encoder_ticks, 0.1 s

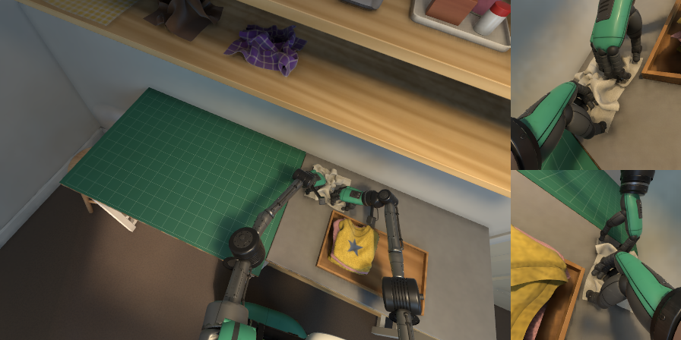R joints 79 5 -35 19 71 -75 -74, 673 -101 17, -1 2 -100, 26 96 1, 32, tips 15 24 124, 21 70 125, 4 71 126, -12 71 122, -27 73 109. L joints 78 7 -63 38 71 -51 -20, 707 24 21, 2 -3 -100, -75 66 -3, 36, tips 15 -21 125, 21 -72 126, 4 -72 125, -12 -73 121, -27 -75 109. Torso joints 229. Base. Camera 162 253 1007, 49 4 -87, 28 -95 12
2950,2102,1650,2265,2854,1195,1202,32,15,24,124,21,70,125,4,71,126,-12,71,122,-27,73,109,2936,2132,1335,2482,2860,1462,1824,36,15,-21,125,21,-72,126,4,-72,125,-12,-73,121,-27,-75,109,229,0,0,2048

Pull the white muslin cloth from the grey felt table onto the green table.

2952,2100,1650,2259,2853,1197,1200,32,15,23,124,21,70,125,4,71,126,-12,71,122,-27,74,109,2936,2132,1334,2483,2859,1462,1825,36,15,-21,124,21,-73,126,4,-73,125,-12,-73,121,-27,-76,109,229,0,0,2048
